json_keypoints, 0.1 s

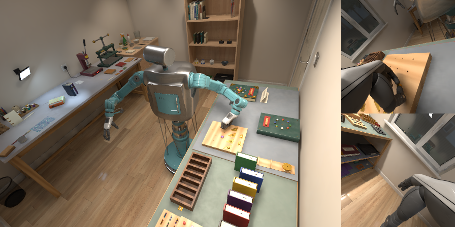R 464 -326 128, 0 0 -100, 100 0 0, 96, tips 15 -12 123, 21 106 124, 4 106 125. L 130 449 30, 2 -2 -100, -81 59 -3, 1, tips 18 -34 106, 19 -56 108, 6 -43 67. Base. Camera 1103 554 1014, -67 -38 -63, -37 92 -15
{"right": {"points": [464.5, -325.5, 248.3, 406.5, -325.6, 128.3, 522.5, -325.5, 128.3], "thumb": [15.0, -12.0, 123.1], "index": [21.2, 105.6, 124.3], "middle": [4.0, 106.3, 125.3]}, "left": {"points": [127.2, 450.9, 149.6, 121.6, 455.1, 29.3, 138.4, 442.8, 29.9], "thumb": [17.9, -34.0, 106.2], "index": [18.6, -56.5, 108.2], "middle": [6.0, -43.3, 67.3]}, "base": [0.0, 0.0, 0.000]}

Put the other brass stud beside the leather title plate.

{"right": {"points": [464.3, -325.9, 248.5, 406.3, -326.0, 128.5, 522.3, -326.0, 128.5]}, "left": {"points": [127.2, 450.8, 159.7, 121.9, 454.7, 39.4, 138.1, 442.9, 40.0], "thumb": [18.3, -35.7, 105.2], "index": [19.5, -53.5, 107.1], "middle": [6.0, -43.3, 68.0]}, "base": [-0.1, 0.1, 0.000]}
